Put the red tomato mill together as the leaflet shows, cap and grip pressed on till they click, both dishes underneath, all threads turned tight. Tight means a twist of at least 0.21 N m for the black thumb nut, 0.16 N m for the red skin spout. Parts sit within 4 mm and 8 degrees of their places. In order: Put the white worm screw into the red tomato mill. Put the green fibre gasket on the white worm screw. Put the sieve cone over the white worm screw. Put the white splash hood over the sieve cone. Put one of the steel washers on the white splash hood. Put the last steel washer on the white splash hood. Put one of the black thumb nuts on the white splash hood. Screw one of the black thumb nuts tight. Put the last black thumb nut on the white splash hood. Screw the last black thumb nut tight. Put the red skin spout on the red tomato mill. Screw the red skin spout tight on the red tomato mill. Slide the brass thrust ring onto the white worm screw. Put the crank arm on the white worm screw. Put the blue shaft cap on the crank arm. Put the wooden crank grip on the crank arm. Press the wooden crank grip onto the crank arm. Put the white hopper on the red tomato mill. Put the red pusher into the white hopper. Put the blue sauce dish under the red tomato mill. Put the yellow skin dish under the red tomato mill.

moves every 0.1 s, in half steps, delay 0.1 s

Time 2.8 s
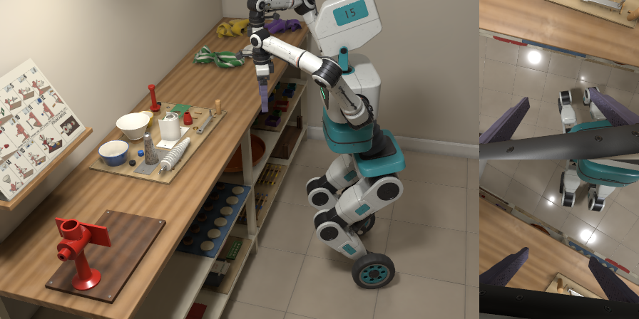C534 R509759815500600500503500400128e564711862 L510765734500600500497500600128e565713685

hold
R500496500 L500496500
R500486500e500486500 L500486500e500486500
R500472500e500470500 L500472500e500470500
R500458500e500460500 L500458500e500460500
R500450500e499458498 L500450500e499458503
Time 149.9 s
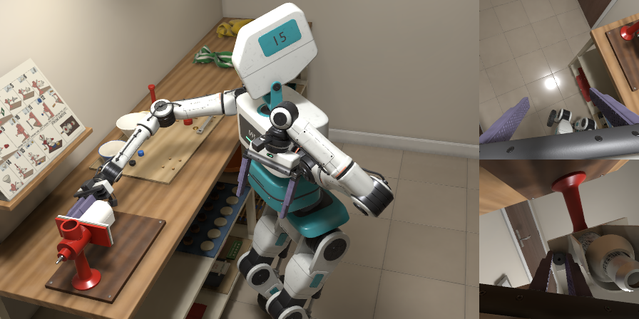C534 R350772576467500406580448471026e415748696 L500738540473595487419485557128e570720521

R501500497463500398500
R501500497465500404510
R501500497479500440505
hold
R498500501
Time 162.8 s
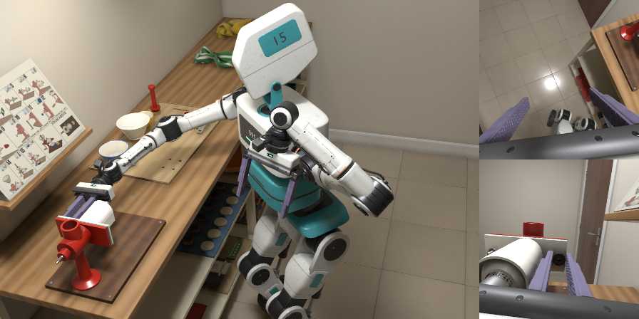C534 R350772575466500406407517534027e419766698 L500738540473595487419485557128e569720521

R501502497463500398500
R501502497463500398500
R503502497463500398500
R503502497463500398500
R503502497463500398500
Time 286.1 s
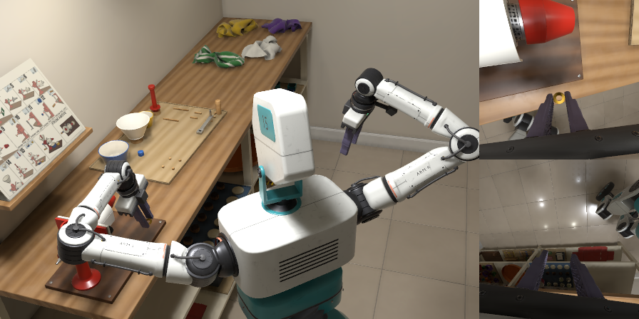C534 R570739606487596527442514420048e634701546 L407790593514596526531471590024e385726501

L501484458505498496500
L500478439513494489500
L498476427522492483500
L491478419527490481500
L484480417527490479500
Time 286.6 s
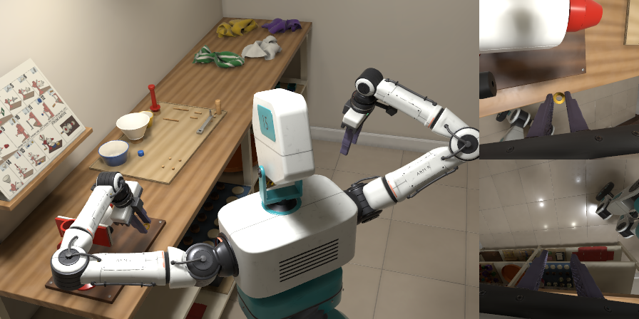C534 R570739606487596526442514420048e634701546 L407786580519591537525459588024e384734481

L477482415527490479500
L469484415527490479500e566596385
L459486418526488477500e573594407
L452488421526488477500
L444490423526490477500
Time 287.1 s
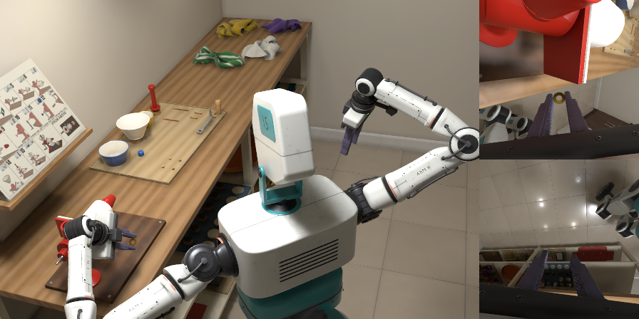C534 R570739606487596527442514420048e634701546 L400781557529573562505434575024e399759448

L437490426526490477500e558556465
L432490431527490479500e545548482
L429490436527490479500e529536493
L426490444527490479500e515526501
L425490448529490478500e501520510
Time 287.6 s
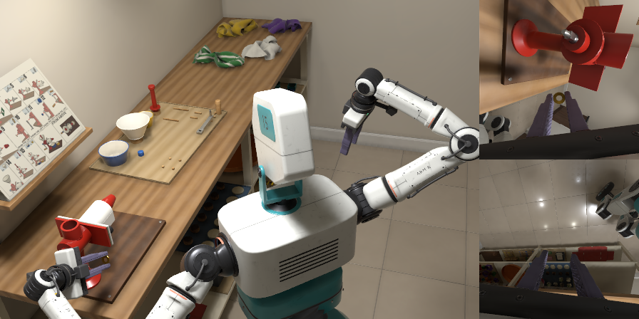C534 R570739606487596527442514420048e634701546 L383778538535547581483418554024e414774439

L422490451528492476500e490514516
L421488456528492476500e478508524
L421486464527492479500
L424484472527492481500
L432486492522494485500
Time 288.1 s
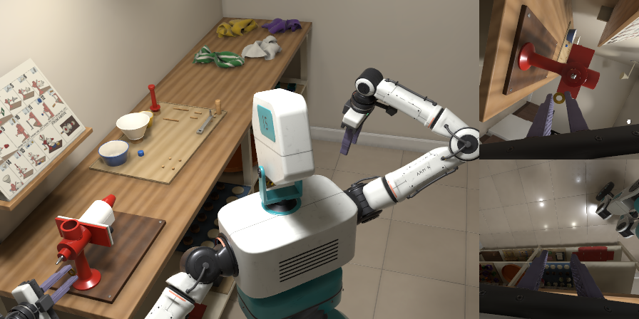C534 R570739606487596527442514420048e634701546 L362775525535515593461412529024e411777444

L449488516513496489500
L477492533505498494500
L499496536501498497500
L508500525
L504500511
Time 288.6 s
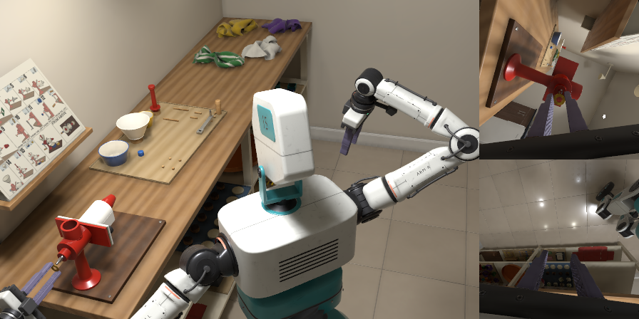C534 R570739606487596527442514420048e634701546 L352772528533501594453413517023e404776451

L499500503500500500492
L500500500
hold
hold
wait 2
L496500501500498500500
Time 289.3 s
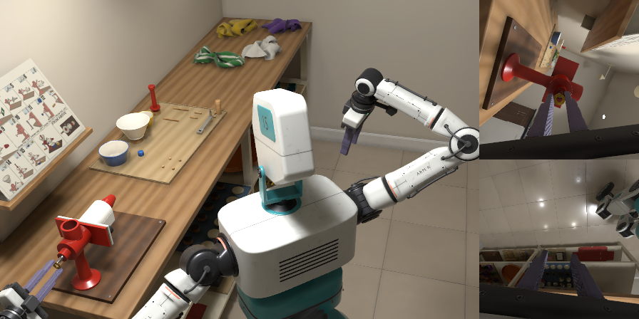C534 R570739606487596527442515420048e634701546 L353772530533501594453413517023e404776451

L492502502
L494502500498498501500
hold
L500500500
hold
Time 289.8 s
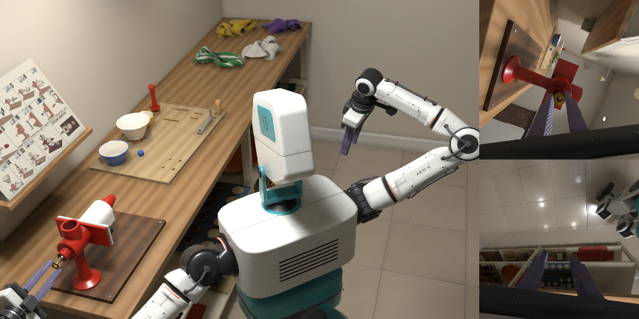C534 R570739606487596527442515420048e634701546 L352772530531502595453413517023e404776451

hold
L501498502
L501498504500498500500
L502498508
L504500511
L504500513
L506500513
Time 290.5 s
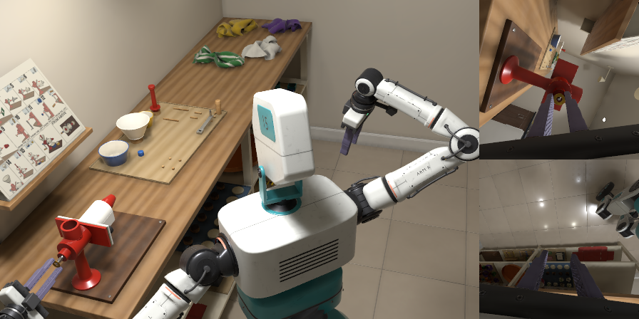C534 R570739606487596527442515420048e634701546 L352772532531502595453414517023e405777450

L507500515
L504502513
L502500508
hold
hold
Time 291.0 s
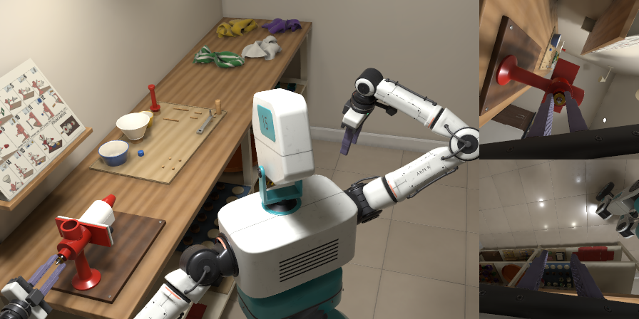C534 R570739606487596527442515420048e634701546 L354772535531501595453414517023e405777451

hold
L502500506
L503500510
L504500511
L504500511
L504500507e501508504
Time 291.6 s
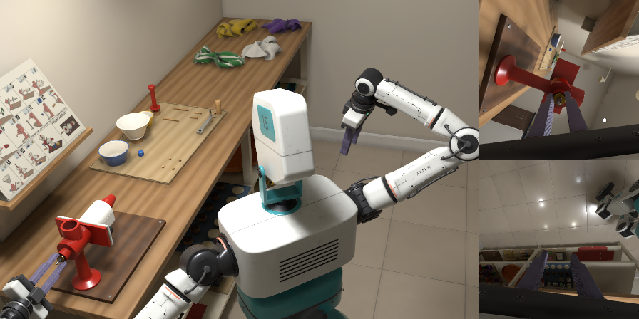C534 R570739606487596527442515420048e634701546 L354772537531502595453413517023e405777451

hold
L501500502
hold
L501500502500500500511
hold
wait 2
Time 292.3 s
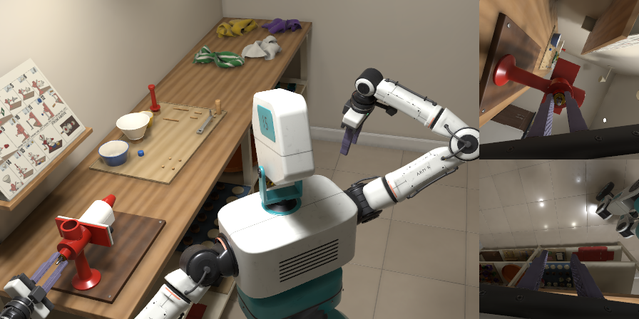C534 R570739606487596527442515420048e634701546 L354772537531501595453413517023e405778451

hold
hold
hold
hold
L491500478
L486498456
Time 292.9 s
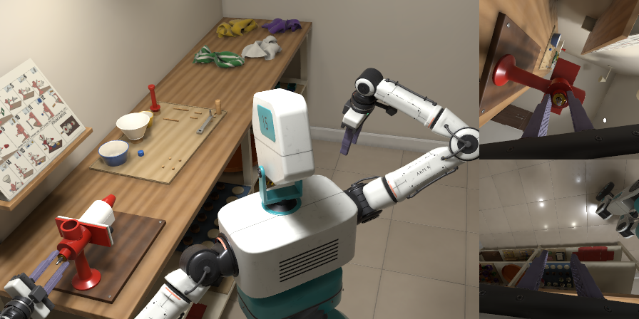C534 R570739606487596527442514420048e634701546 L354772537531502595453413517034e405778451

L493484444
L509470449498500501500
L536454487495500497500
L557442528491498492500
L564442555487496492500e524502476
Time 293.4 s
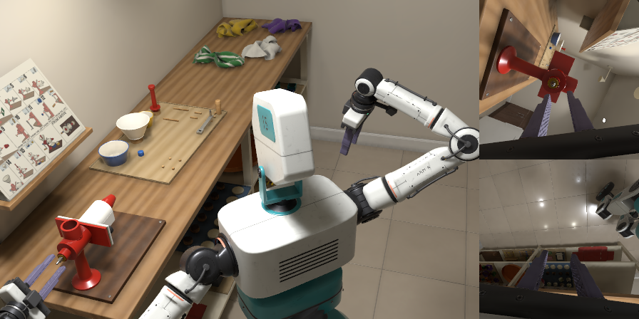C534 R570739606487596527442515420048e634701546 L358764528530504595451415519034e408776446

L561450567484496490500e512494484
L557456574483496486500e501482489
L555460579483494486500e490472495
L549464583483494486500e481466500
L547468588485494486500e473460507
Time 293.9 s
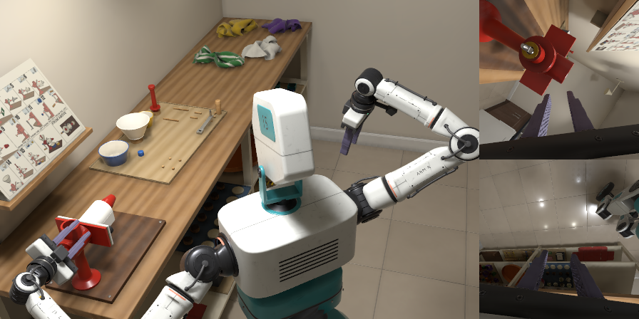C534 R570739606487596527442515420048e634701546 L374752548526516595441424529034e411773442

L544474591485492486500e466452513
L542480594483490486500e461452523
L539486597483490486500
L536490600485490486500
L534498600485488486500
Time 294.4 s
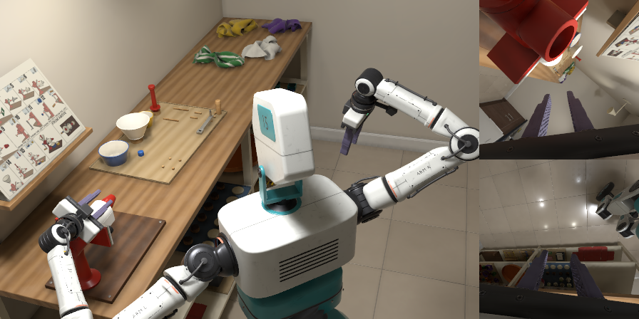C534 R570739606487596527442515420048e634701546 L385746574522528593429438535034e400759447

L531504599485488486500
L531510599486488483500
L528516600486488483500
L526522601485486486500
L526530601485486486500
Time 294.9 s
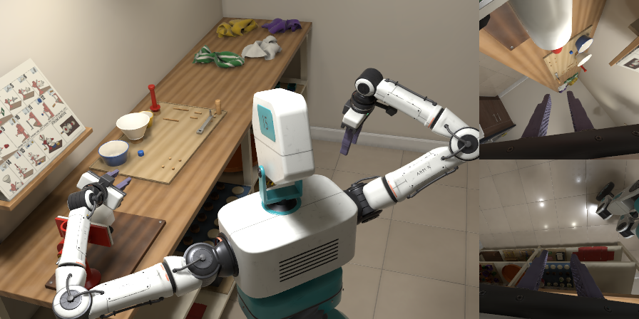C534 R570739606487596527442515420048e634701546 L394748601517538591418455535034e388743465

L525536597486486483500
L523542593488486483500e490456593
L524548589489486485500
L522546581491486484500
L516542564492488488500
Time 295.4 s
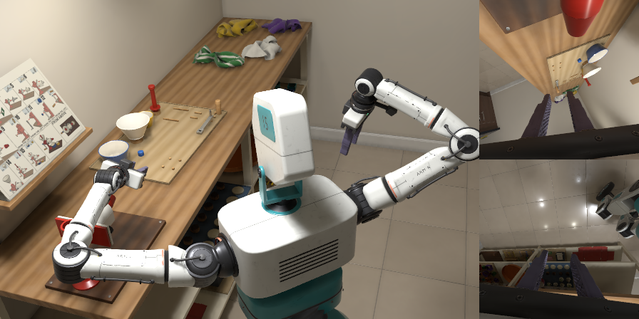C534 R570739606487596527442515420048e634701546 L403759627514547587408473529034e384732491

L510532543495492491500
L503518522
hold
hold
hold
B501500499
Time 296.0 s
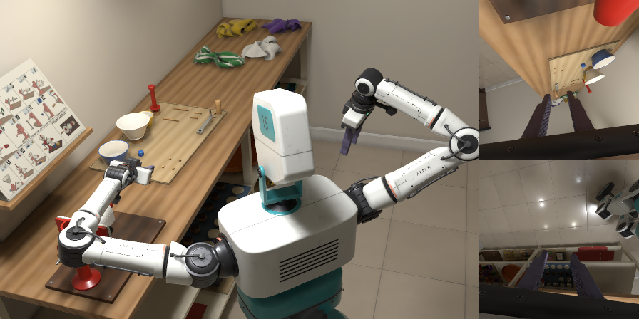C534 R570739606487596527442515420048e634701546 L405765634513548587406479525034e384729502

B508500491
B520500477
L502502506 B535499462
R499502504 B547498449
R501502504 B555497440
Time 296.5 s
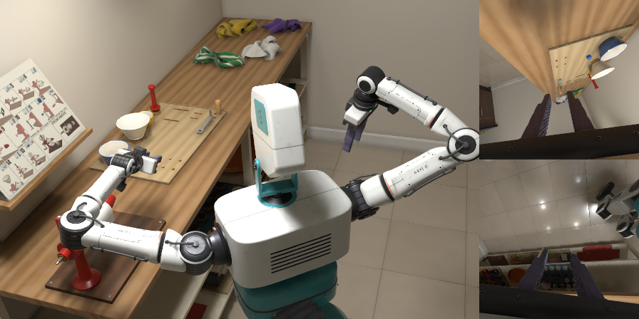C534 R574738611490595528435515425048e633702546 L412764654520548585408479533034e381729518

L501502502 B558496436
B558496436
R502500499 B553497440
B545498449
B534499462
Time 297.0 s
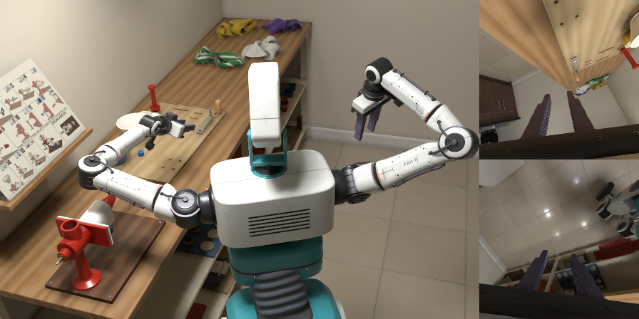C534 R587739625496596529419514443048e630702547 L440765705539549578419479554034e378729580

B520499477
R499500498 L497496497 B509500493
R499498496 L496496495 B510500505
R497498499 L497498497500498500500 B524500513
B540501518
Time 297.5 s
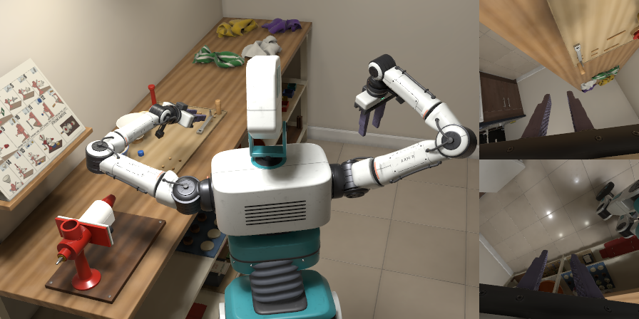C534 R590738631498595530417515447048e629702550 L446764717542548577421479557034e380729601

B551501522
R497502505 L497504503 B555501525
L497500499 B554501525
B548501521
B536501516
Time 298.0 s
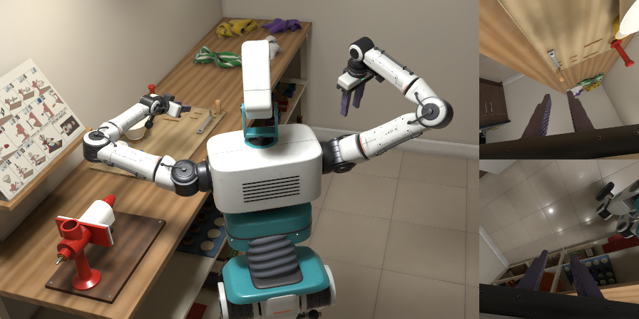C534 R580739666495596529422514439048e626701587 L429765739535549580416479550034e374729616

B521500510
R502498493
hold
hold
hold
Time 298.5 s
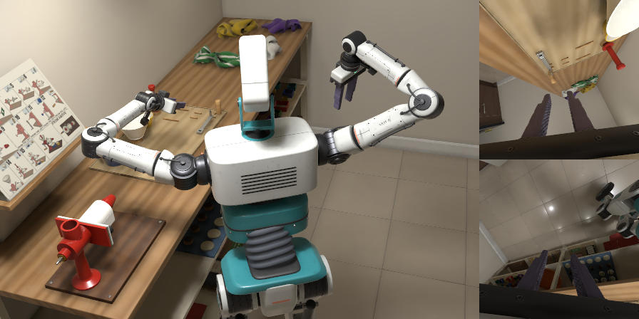C534 R577739675494596529423514438048e624701601 L424764745533549581415479548034e371729622

hold
hold
hold
L508512512497498497500
L517526526494496494500
L527542540493494490500
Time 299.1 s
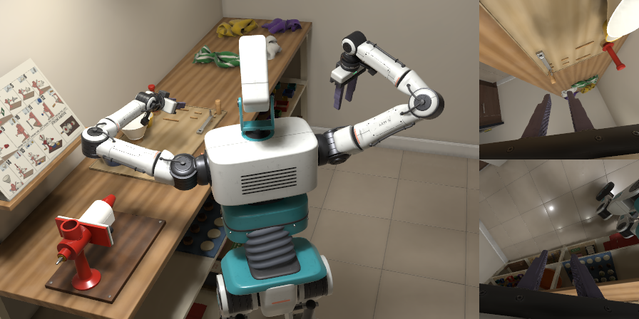C534 R577739675494596529423515438048e624701601 L425765746533549581414480548034e372729623

L534552548492490488500
L535562552491488486500
L537566549491490484500
L537572543491492486500
L536576539495494491500e535528552
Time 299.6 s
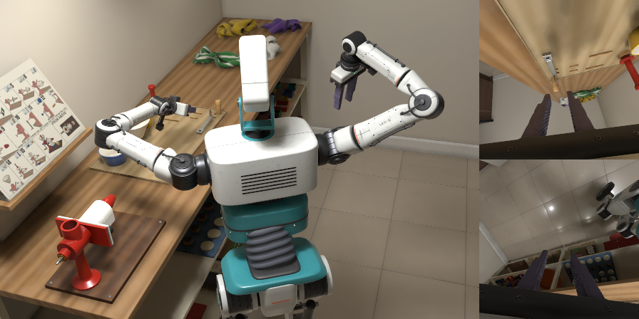C534 R577739676495596529423515438048e624701601 L434780758533552579409495542034e379732638

L526574529499496496500e530528541
L517568522501498497500
L509556514
L503542510
L501522504
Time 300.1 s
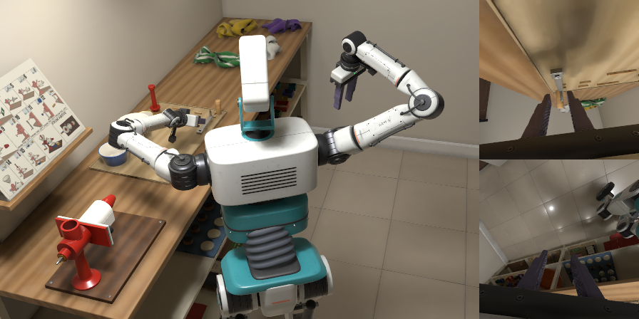C534 R577739676495596529423515438048e624702601 L440800766533552579408500539034e386741649

hold
L498500501
hold
L500504500
L499516504
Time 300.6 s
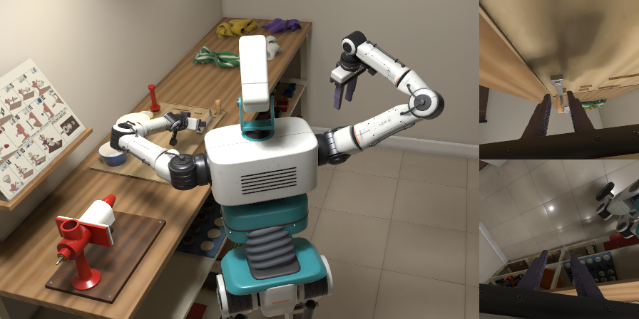C534 R577739676494596529423515438048e624702601 L440802766533552579408500539034e387743649

L500528506498498501500
L500536506
L502534508
L502520506
L501506502
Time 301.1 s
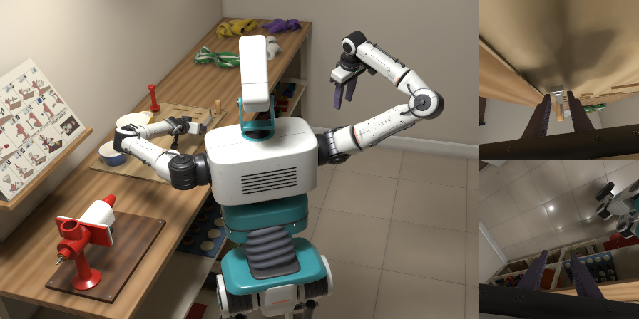C534 R577739676494596529423515438048e624702601 L441810768532553579408500538034e389748651

hold
L499500498500500500466
hold
hold
hold
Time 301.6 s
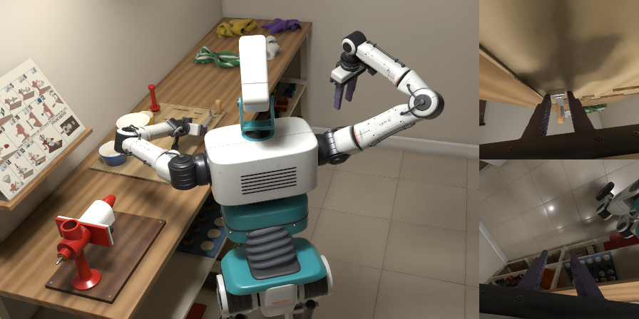C534 R577739676494596529423514438048e624702601 L441810768532553579408500538034e389748651

hold
hold
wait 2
L500482500e501482504
L500462500e498468501
L500438494499498498500e491458490
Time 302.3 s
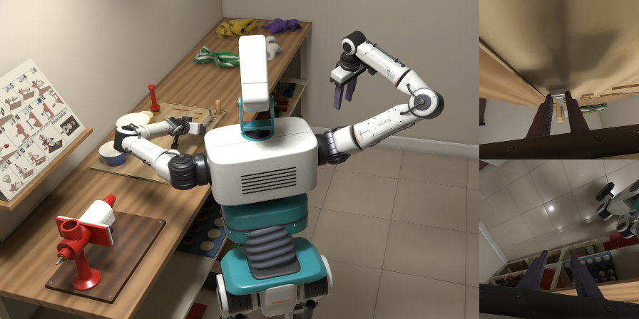C534 R577739676495596529423515438048e624701601 L441808768532553579408500538025e389747651

L499426484496496493500
L499420469493492485500
L498422454489488478500
L496428442486488475500
L496436434486488475500e463468444
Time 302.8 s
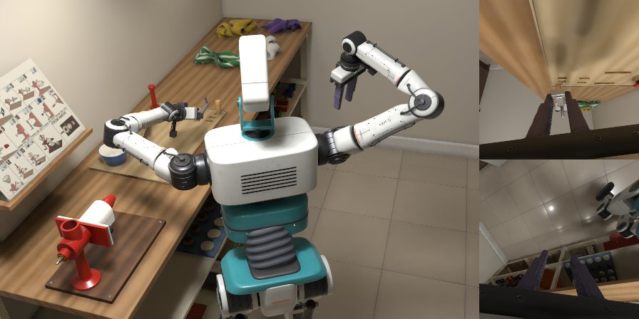C534 R577739676494596529423514437048e624701601 L440788760533554578406514530025e383736645

L495446432486488475500
L496454434486488477500
L496464447488492483500
L497476463492494488500
L498488482
